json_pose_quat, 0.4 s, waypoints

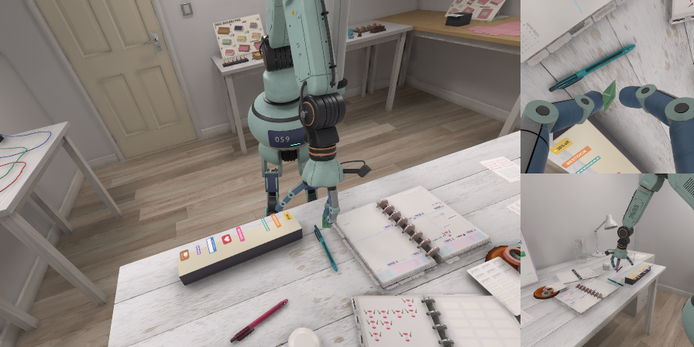R 512 86 867, 30 -1 -95, 74 -63 24, 80, tips 0 -12 147, 18 11 147, -96 55 128. Base. Camera 942 23 1353, -78 -14 -62, -6 99 -14
{"arm": {"position": [0.512, 0.086, 0.867], "rotation": [0.068, 0.892, 0.427, 0.135], "gripper": 0.080, "thumb": [0.000, -0.012, 0.147], "index": [0.018, 0.011, 0.147], "middle": [-0.096, 0.055, 0.128]}, "base": [0.000, 0.000, 0.000]}

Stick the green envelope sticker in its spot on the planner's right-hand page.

{"arm": {"position": [0.521, 0.144, 0.849], "rotation": [0.014, 0.976, 0.209, 0.064], "index": [0.018, 0.010, 0.147], "middle": [-0.098, 0.057, 0.126]}}
